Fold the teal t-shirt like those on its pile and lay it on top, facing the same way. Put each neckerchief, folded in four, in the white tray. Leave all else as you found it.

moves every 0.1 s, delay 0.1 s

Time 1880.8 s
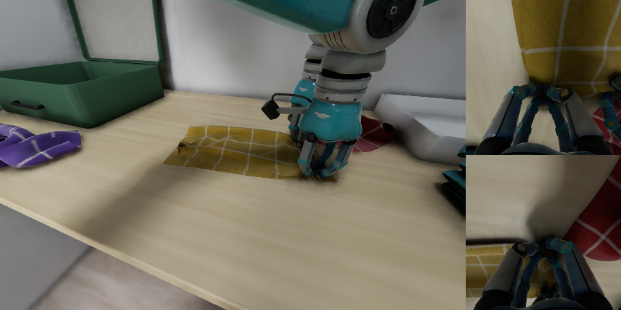C536 R542548337500600500554500416014t500490625i513500625m500517624r487500625e593467293 L539548307506600500446503584006t500510625i513500624m500490625r489500625e467476293 E502536

Rt500503498i493500498m500496499r504500498 Li501500500m500510499r504500497
Rt500514492i481500488m500482491r518500489 Lt500486493i486500493m500517489r519500489
Rt500524485i468500475m500469480r530500478 Lt500476485i472500481m500529473r532500476
Rt500529477i460500462m500461467r537500466 Lt500469476i463500469m500537458r541500462
Ri463500464m500461468r533500469 Lm500536460
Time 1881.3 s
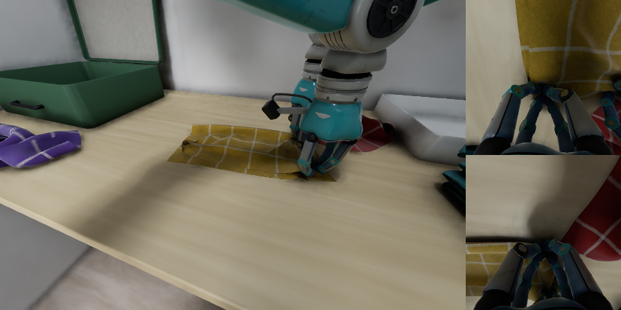C536 R542548337500600500554500416009t500494623i509500624m500516623r495500621e593467293 L539548307506600500446503584000t500509624i514500622m500496625r492500624e467476293 E502536

Ri464500465r532500470 Li465500471m500536461
Rt500525479i464500466
hold
R500501499
hold
R501501498
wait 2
R500501499
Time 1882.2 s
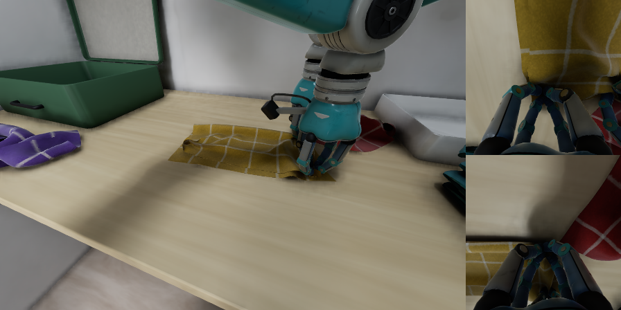C536 R542548336500600500554500416007t500495622i508500623m500516623r495500621e593467293 L539548307506600500446503584000t500509624i512500621m500496624r493500624e467476293 E502536

hold
hold
R500501498
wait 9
R500499499 L499500498
R499497499 L498497499
R497493500 L497493499i466500472
R496489500 L496489499
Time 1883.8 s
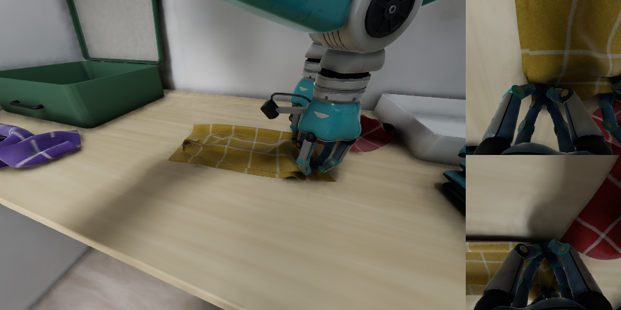C536 R541548336500600500554500416007t500495622i508500623m500516623r495500620e593467293 L538548307506600500446503584000t500509624i512500621m500496624r493500624e466476293 E502536

R495486500 L496487499
R495486501 L495486500
R495487501 L495487500
R496488501 L496489500
R497490500 L497491500
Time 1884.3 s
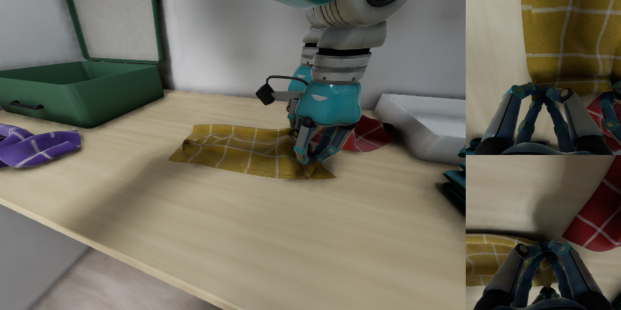C536 R539542337500600500554500416007t500495622i508500623m500516623r495500620e592464293 L536542307506600500446503584000t500509624i512500621m500496624r493500624e463472295 E502536

R498493500 L498493499
R498496500 L499495499
hold
R500498499
hold
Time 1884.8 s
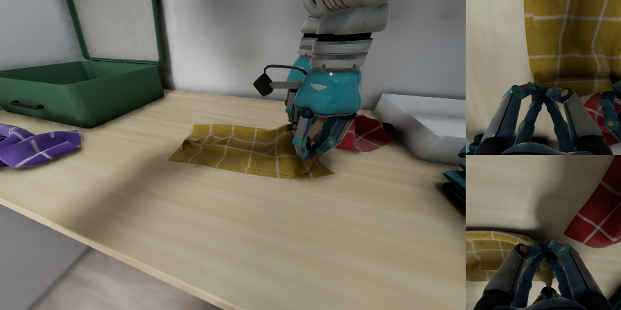C536 R538539337500600500554500416007t500495622i508500623m500516623r495500620e591463293 L535539307506600500446503584000t500509624i512500621m500496624r493500624e462470296 E502536

R500498500 L499499499
R497496500 L496497499
R492493501 L492493500
R488490502 L487490501500500499500
R484488503 L483488502500500498500
R481487504 L479488502500500498500
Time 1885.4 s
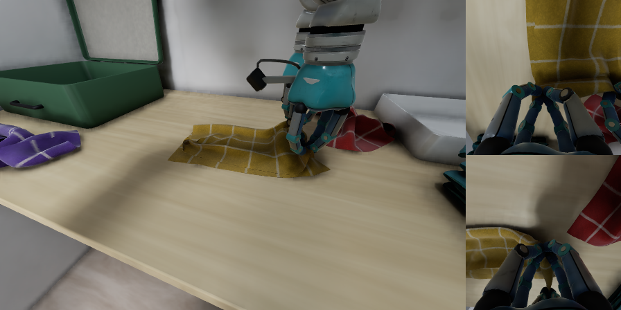C536 R535537338500600500554500416007t500495622i508500623m500516623r495500620e589462294 L531537308506600500446503584000t500509624i512500621m500496624r493500624e458468298 E502536

R479488504 L477489503500500498500
R479489505502500501500 L476490503500500497500
R479490505503500503500 L475491503501500497500
R479491505503500504500 L475492504501500497500
R479493505503500503500r532500471 L475493504501500497500
